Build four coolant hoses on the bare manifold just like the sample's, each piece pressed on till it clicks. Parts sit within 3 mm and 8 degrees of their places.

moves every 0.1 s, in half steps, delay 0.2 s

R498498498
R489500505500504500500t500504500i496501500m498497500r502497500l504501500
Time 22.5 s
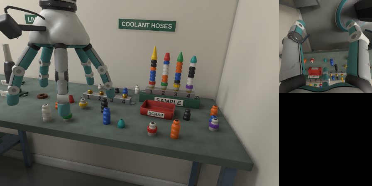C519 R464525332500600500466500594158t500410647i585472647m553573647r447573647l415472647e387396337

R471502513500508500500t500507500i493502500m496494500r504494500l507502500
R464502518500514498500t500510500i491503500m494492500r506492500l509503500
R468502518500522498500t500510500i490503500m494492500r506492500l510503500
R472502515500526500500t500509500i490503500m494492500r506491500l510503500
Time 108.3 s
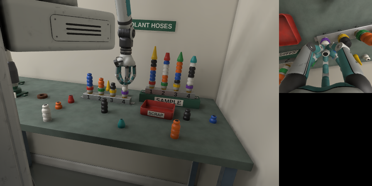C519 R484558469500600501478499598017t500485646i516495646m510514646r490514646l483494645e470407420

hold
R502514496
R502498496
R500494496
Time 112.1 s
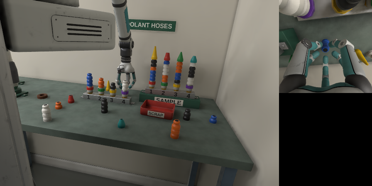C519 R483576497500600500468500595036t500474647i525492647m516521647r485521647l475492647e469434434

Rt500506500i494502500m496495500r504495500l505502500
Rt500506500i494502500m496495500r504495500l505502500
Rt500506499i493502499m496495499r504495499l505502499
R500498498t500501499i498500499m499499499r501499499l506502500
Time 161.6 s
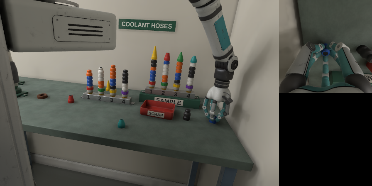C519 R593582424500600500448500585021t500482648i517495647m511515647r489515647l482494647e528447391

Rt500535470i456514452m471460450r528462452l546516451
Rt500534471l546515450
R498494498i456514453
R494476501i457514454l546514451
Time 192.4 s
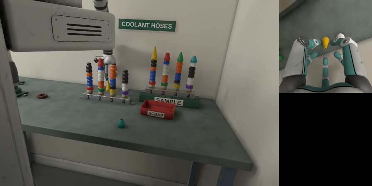C519 R452566519500600500501500600055t500465647i533489647m520528646r479528646l467489647e451441438

hold
R502522496t500502500i498500500m500499500r501499500l502500500
R502546496t500505500i495502500m498497500r503496500l505501500
R502558496t500505500
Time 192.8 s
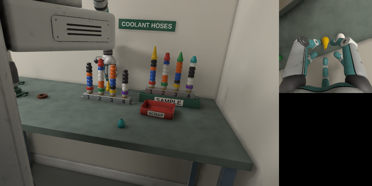C519 R452568519500600500501500600054t500465647i533489647m520528646r479528646l467489647e451442438

R500554498t500505500i495502500m498497500r503496500l505502500
R500554496t500505500i495501500m498497500r503496500l505502500
R500550496t500505500i495501500m498497500r503496500l505502500
R500530496t500505500i495501500m498497500r503496500l505502500
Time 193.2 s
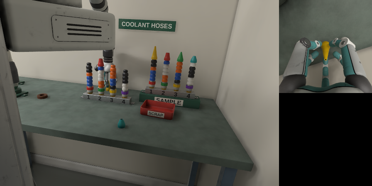C519 R452581519500600500501500600044t500471647i527491647m518525646r483524647l473491647e451453440

R500508498t500505500i495502500m498497500r503496500l505502500
Rt500505500i495502500m498497500r503496500l505502500
Rt500505500i495502500m498497500r503496500l505502500
Rt500503500i499500500m498497501r500499500l501500500
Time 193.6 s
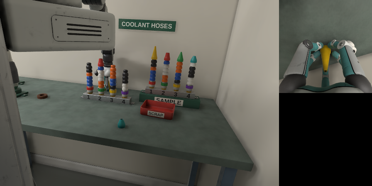C519 R452585519500600500501500600034t500477647i522493647m516522646r486520647l478493647e451457440

Rt500500499i500500499m498497500
Rt500499499m497496500
Rt500505498i493502497m497495498r504494497l507502497
Rt500515493i481506490m490486491r512484490l519506490
Rt500523488i471509482m484478483r518476482l530510481
R500494496t500524485i468510478m482475479r520473478l532510477
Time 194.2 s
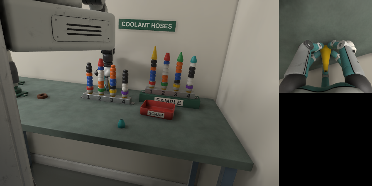C519 R452585519500600500501500600028t500479647i520493646m513518647r486518647l479494647e451457440

R500476496t500523486i469510479
R499452494i470510479
R494434485
R489424473500498500500
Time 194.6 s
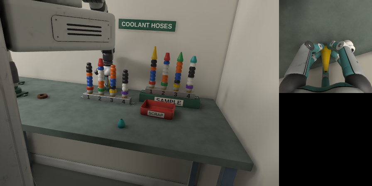C519 R452580519500600500501500600027t500481646i519494646m513518646r487518646l480494646e451452439

R484412466498490500500
R481404458498482500500
R479402454500476500500
R478402452500474500500
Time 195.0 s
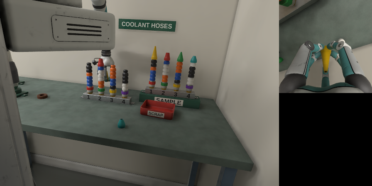C519 R449562512500600500494500600027t500481646i519494646m513518646r487518646l480494646e450431435

R478404450498472500500
R476406448498470500500
R474408447498470500500
R473412443498468500500
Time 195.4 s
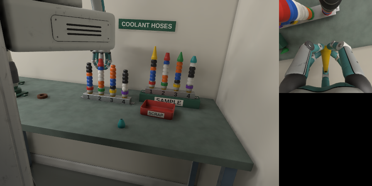C519 R444542502500600501473499596027t500481646i519494646m513518646r487518646l480494646e447410425

R473432439498466500500
R471454437500466500500
R471480439500468500500
R475500442498474500500
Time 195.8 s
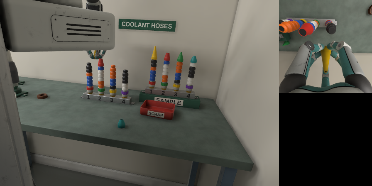C519 R438527489500600501450499586027t500481646i519494646m513518646r487518646l480494646e445396413

R481516454498484500500
R486522469500492500500
R492514483
R497504492
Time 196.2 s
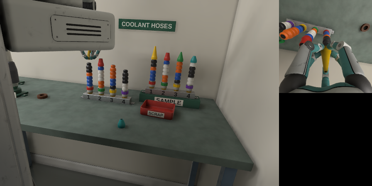C519 R433530479500600500438500579027t500481646i519494646m513518646r487518646l480494646e443393409

hold
Ri471510480m481476480r518473478
R502500498
R500508496
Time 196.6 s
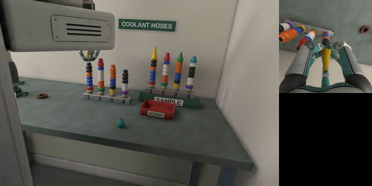C519 R433530479500600500438500579027t500481646i519494646m513518646r487518646l480494646e442393409

R498518496
R498520498
R500516498
R502514496
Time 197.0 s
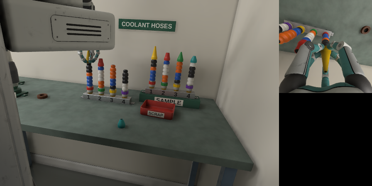C519 R433534479500600500438500579027t500481646i519494646m512518646r486518646l480494646e442395411

R502516496i471508481m483475480
R500520496
R500528496
R500528496i470510479r520474479l531510478
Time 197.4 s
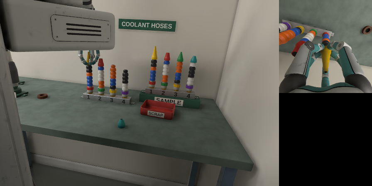C519 R433536479500600501438499579027t500481646i519494646m512518646r486517646l480494646e442396413

hold
hold
R501510494
R501494494
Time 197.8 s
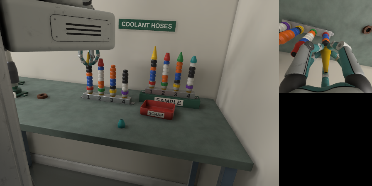C519 R433536479500600501438499579026t500480646i519494646m512518645r487517646l480493646e442396413

R502492496
hold
hold
R500494496
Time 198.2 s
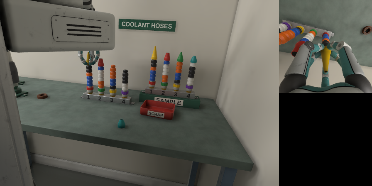C519 R433536479500600500438500579027t500481646i519494646m512518646r487518646l480494646e442396412

Rt500506495i487504492m494491493r508489492l514504491
Rt500492498i505498500m503505500r497505500l495498500
hold
Rt500492498i506498499m503505499r497505499l494499499
Rt500492500i506498499m504505499r496505499l494499499
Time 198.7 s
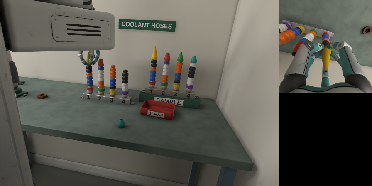C519 R433536479500600500438500579032t500477644i521493646m514520645r485519646l478493646e442395412

Rt500496502i507498500m503503500r497504500l494498500
Ri504499501m502502502r499502501
Rt500501502l498499501
Ri500500501
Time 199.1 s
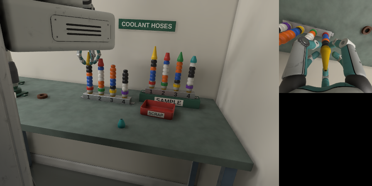C519 R433535479500600500438500579046t500469645i528491645m517525645r482525645l472491645e442395412

hold
Rm500499500
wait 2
R500476498t500497500i503499500m502502500r498502500l498499500
R502452498
R506432497
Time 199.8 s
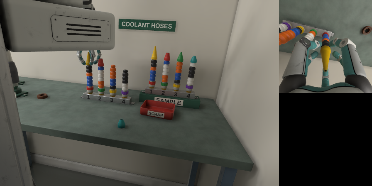C519 R433535479500600500438500579045t500470646i529491646m518525646r482525646l470490646e442395412

R514424502
R540430515500502500500
R568448530500504500500
R587480538498506500500
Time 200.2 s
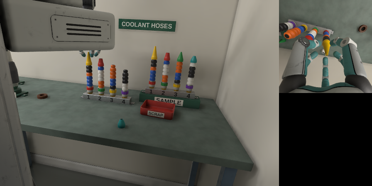C519 R435520480500600501438500579051t500467646i532490646m520527646r480527646l469490646e445388404

R595506541500508500500
R597518541500508500500
R597518541500508500500
R597518537502508498500
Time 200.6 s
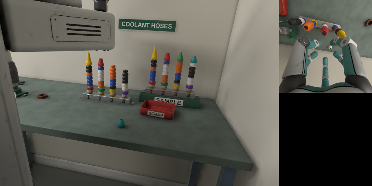C519 R454517489499600500442500582051t500467646i532490646m520527646r480527646l469489646e453392409

R599518535502506498500
R598516533502506498500
R598516531500508500500
R600518527500508500500
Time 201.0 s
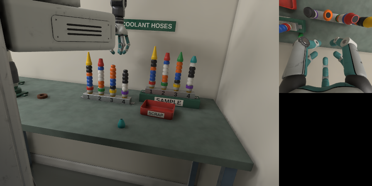C519 R476522497500600500447500585051t500467646i532490646m520527646r480527646l468489646e463401416

R603518520502508498500
R604518512502508498500
R601520504502508500500
R596530493502506500500
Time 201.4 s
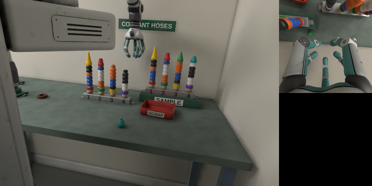C519 R499526503500600500452500588051t500467646i532490646m520527646r480527646l468489646e474410421

R585546486
R553572488500502498500
R519594494
R502604496
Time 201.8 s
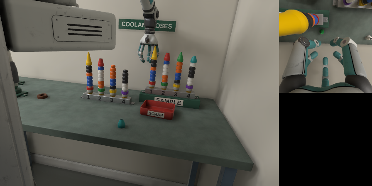C519 R518535502499600500455500589051t500467646i532490646m520527646r480527646l468489646e483421424

R498604496
R498594496
R500582496
R500562496
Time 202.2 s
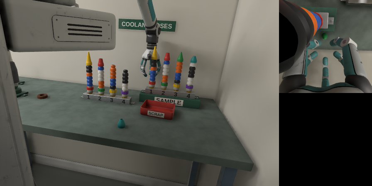C519 R519558502500600499456501590051t500467646i532490646m520527646r480527646l468489646e486435429

R500544496
R500522498
hold
hold
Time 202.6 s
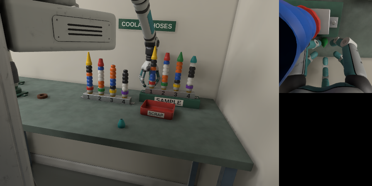C519 R519571502500600499456500590051t500467646i532490646m520527646r480527646l468489646e486443430

hold
R500498496
R500502496
R498524496
R498548496
